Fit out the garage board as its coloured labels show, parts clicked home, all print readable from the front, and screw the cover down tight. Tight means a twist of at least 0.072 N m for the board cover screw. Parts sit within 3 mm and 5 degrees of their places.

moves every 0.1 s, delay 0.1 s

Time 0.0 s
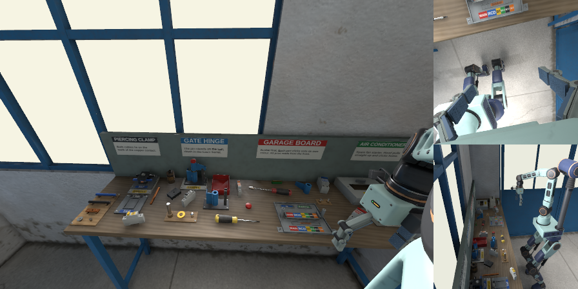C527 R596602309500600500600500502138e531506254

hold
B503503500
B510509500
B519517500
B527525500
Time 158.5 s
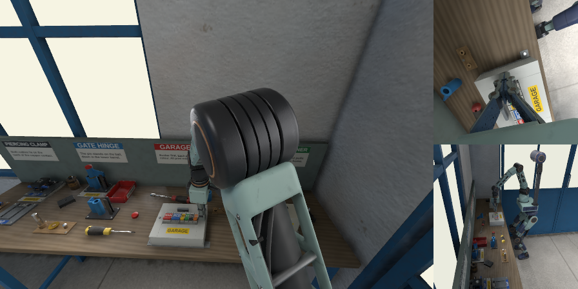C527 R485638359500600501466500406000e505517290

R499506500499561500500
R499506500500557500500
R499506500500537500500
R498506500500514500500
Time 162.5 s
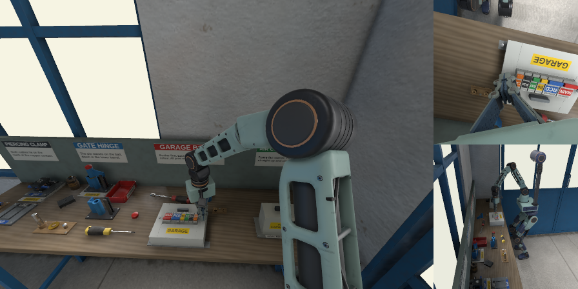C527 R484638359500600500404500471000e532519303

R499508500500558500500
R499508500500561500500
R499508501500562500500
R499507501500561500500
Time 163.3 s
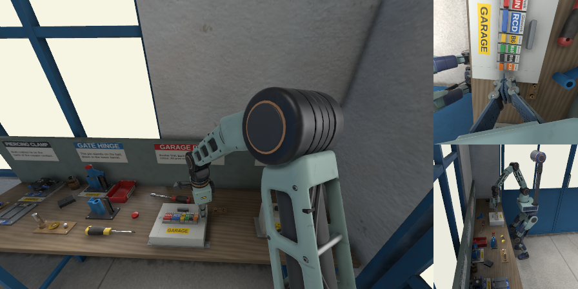C527 R485638359500600500479500598000e523517298

R499507502501561500500
R499507502501561500500
R499507502500562501500
R500507502500562500500
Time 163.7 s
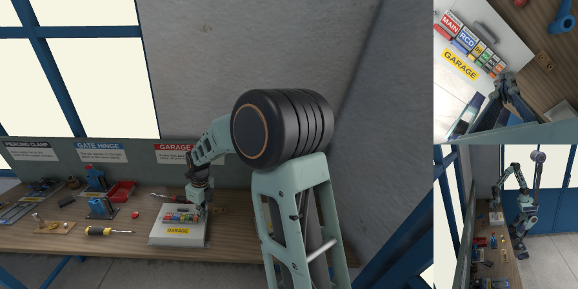C527 R484639359500600500572500570000e518516296

R500507502501561500500
R500507502501561500500
R500507502500561500500
R500506502500561500500
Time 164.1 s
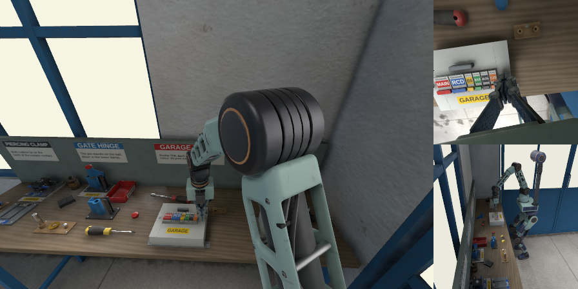C527 R484639359500600500600500499000e514516294

R500506501500561500500e484502495
R500506501500560500500
R500506501500561500500
R500506500500561500500
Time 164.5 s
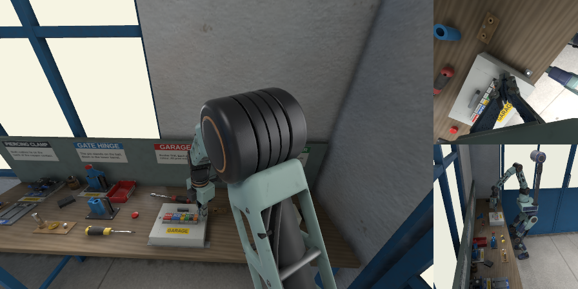C527 R484639359500600500562500421000e509517292

R500506500500562500500
R500506500500561500500
R499506500500561500500
R499506500499561500500
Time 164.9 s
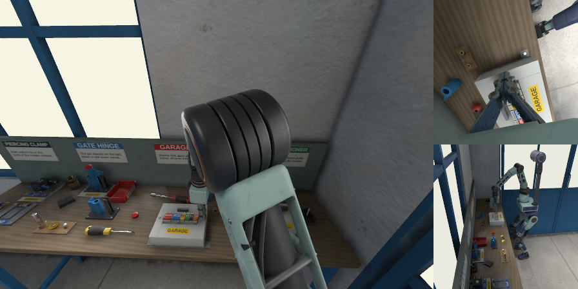C527 R485639359499600501477500403000e504517289

R499506500499561500500
R498506500500556500500
R498506500500536499500
hold
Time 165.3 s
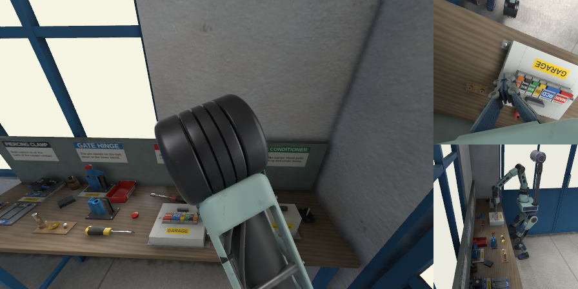C527 R485639359500600500411500454000e497519287

R498506500500503500500
hold
R498505500
R498500500
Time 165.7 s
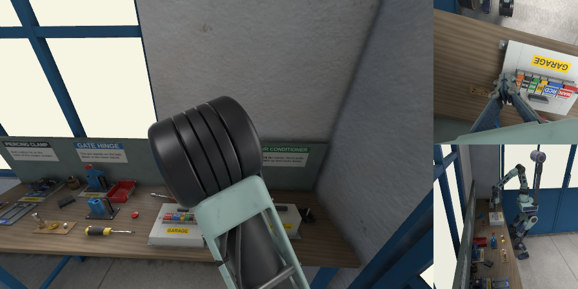C527 R485639359501600501410501456000e497519287

R498495500500497501500
R499495500500476501500
R500497500500453500500
R500499501500443500500
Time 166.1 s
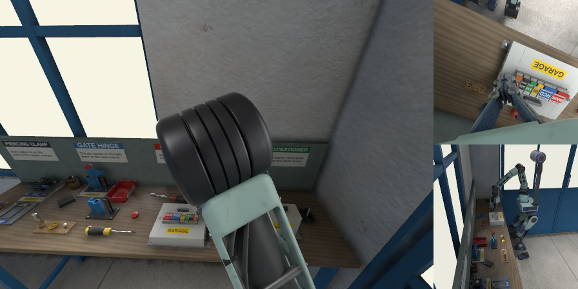C527 R485637359500600500424500435000e499518286

R500499500500441500500
R500500500500440500500
R500501500500440500500
R500500500500441500500
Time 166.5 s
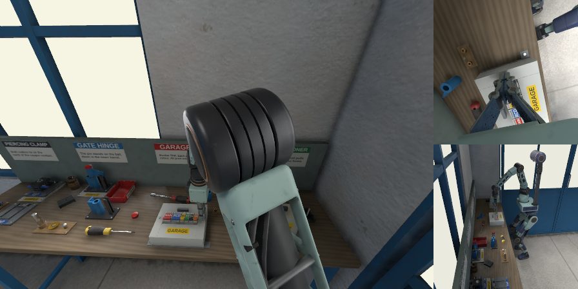C527 R485637359500600500514500401000e506517289

R501500500500440500500
R500500500500441500500
R500500500500440500500
R500500500500441500500
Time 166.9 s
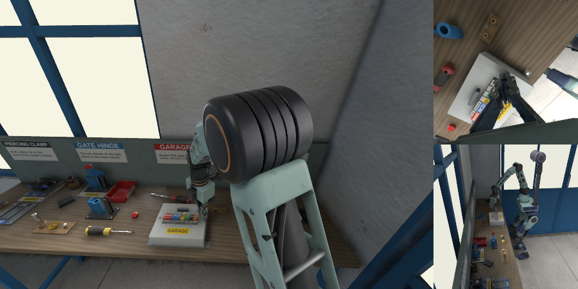C527 R485637358500600500586500449000e511516291

R500500500500441500500
R500500500500440500500
R500500500499440500500
R500501500499441500500
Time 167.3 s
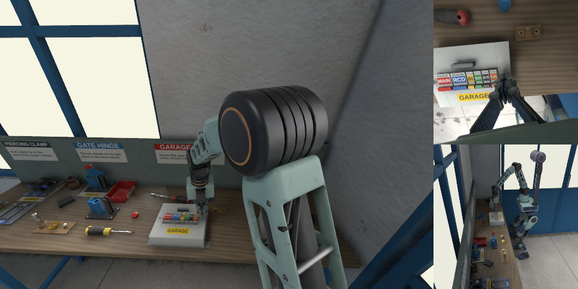C527 R484637358500600500594500535000e516516293

R501501501500441500500
R501500500500440500500
R500500500500440500500
R499500500500440500500
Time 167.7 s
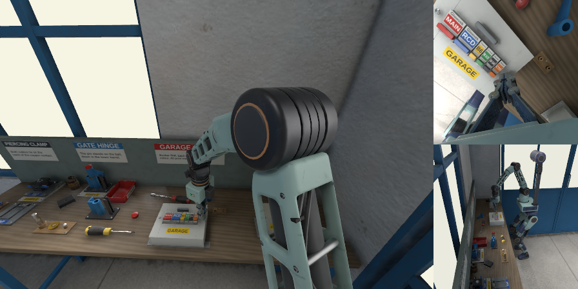C527 R485637359500600500541500591000e519516295

R500500500500440500500
R500501500500440500500
R500501500500441499500e506501504
R500501500500440499500
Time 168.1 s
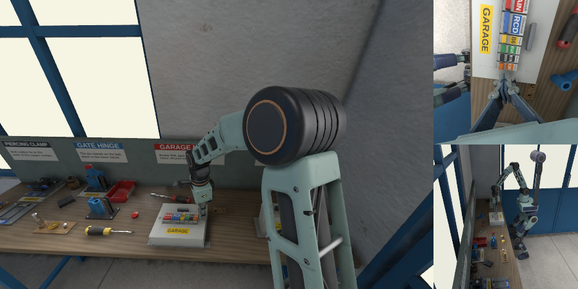C528 R485637359500600500445500583000e524516297

R500500500499440500500
R501500500499440500500
R501500500500440500500
R500501499500440500500
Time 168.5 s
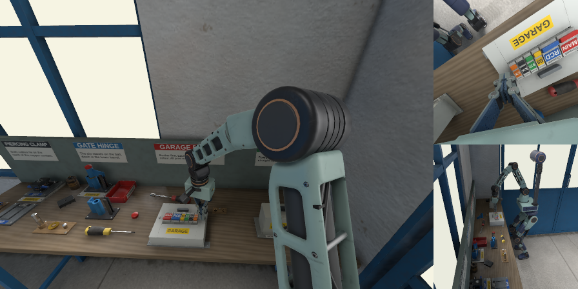C527 R485637359500600500400500508000e528517300

R500501500499445500500
R500505500499466500500
R500509500500491500500
R500509500500523500500
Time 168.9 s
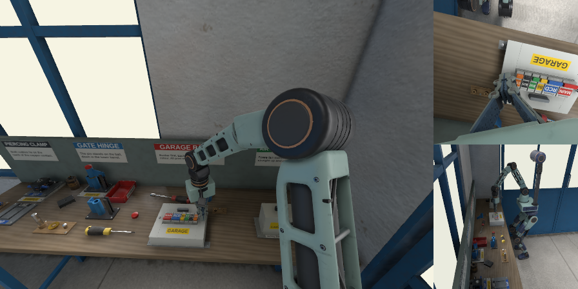C527 R485638359500600500409500459000e531519303

R500508500500548500500
R500508500500559500500
R500508500500561500500
R499508500500561500500
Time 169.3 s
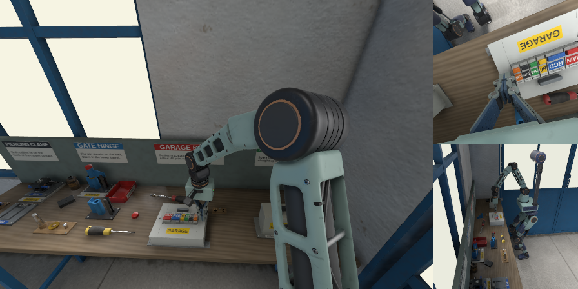C527 R485639359500600500406500534000e527517301

R499507501500561500500
R499507501500561500500
R499507501501562500500
R499507501501561500500
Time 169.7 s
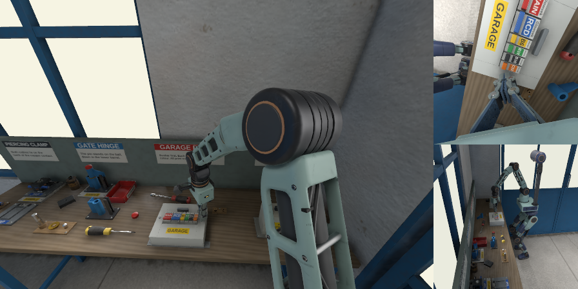C527 R485639359500600500458500591000e523517299

R499507501500562500500e484501496
R499507502500561500500
R499507502500561500500
R499507502501561500500
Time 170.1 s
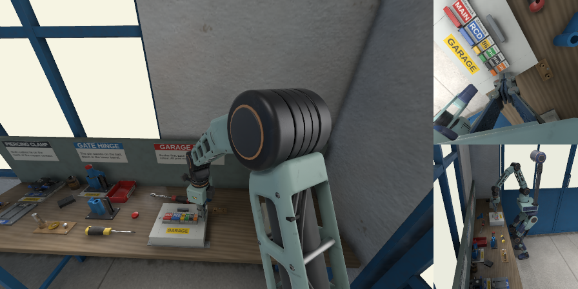C527 R485639359500600500545500589000e518516296

R499507502501561500500
R499507502500562500500
R500507502500561501500
R500506502500561500500
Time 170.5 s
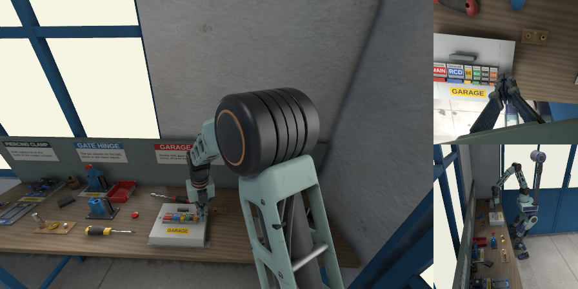C527 R484639359500600500600500510000e512516293

R500506501500561500500
R500506501500562500500
R500506501501561500500
R500506501500561499500
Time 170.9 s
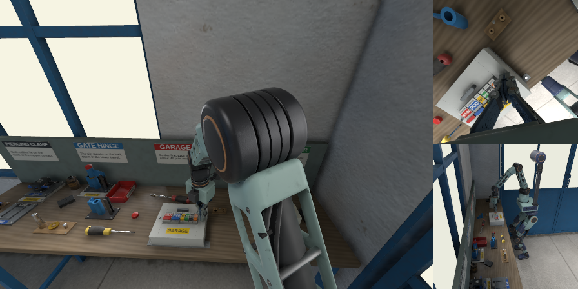C527 R484639359499600500577500437000e509517292

R500506501500561500500e482504496
R500506501500561500500e482505495
R499506500500562500500
R499506500500561500500
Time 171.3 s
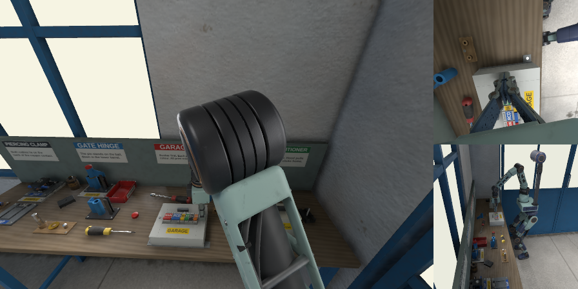C527 R485639359500600500488500401000e502518289

R499506500500562500500
R499506500499561500500
R499506500499556500500
R498506500500536500500
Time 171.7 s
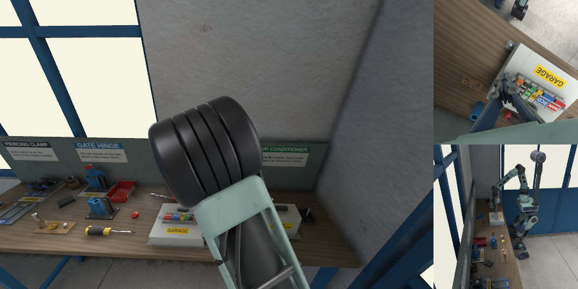C527 R485639359499600500416499446000e496520286

hold
R498506500500503500500
hold
R498505500
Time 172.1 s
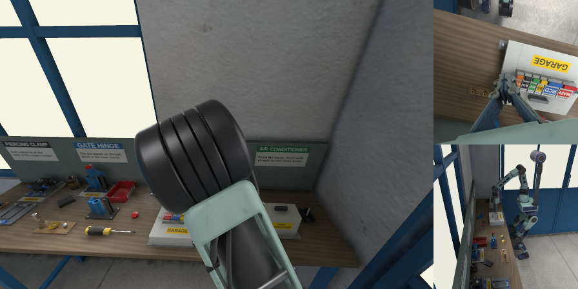C527 R485639359500600500410500456000e495520286

R498500500
R498495500500497500500
R499495500500476500500
R500497500500453500500
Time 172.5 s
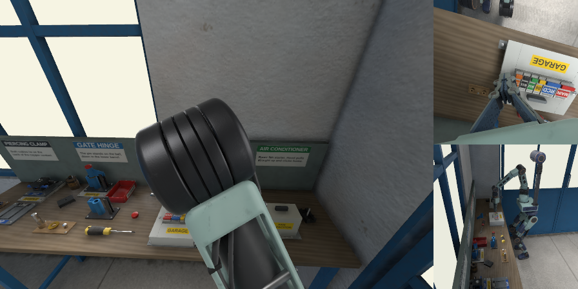C527 R485638359500600500413500450000e496519285

R500499501500442500500
R500499500500441500500
R500500500500441500500
R500500500500441500500
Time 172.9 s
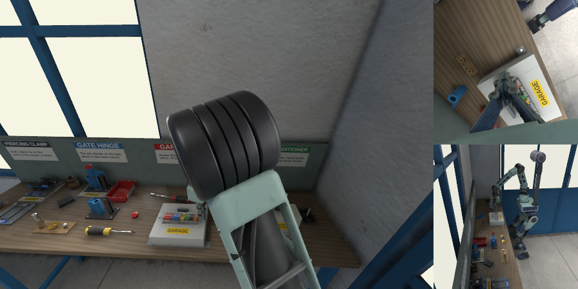C527 R485637359500600500491500400000e503517288

R500500500500440500500
R500500500500441500500
R500500500500441500500
R500500500500441500500
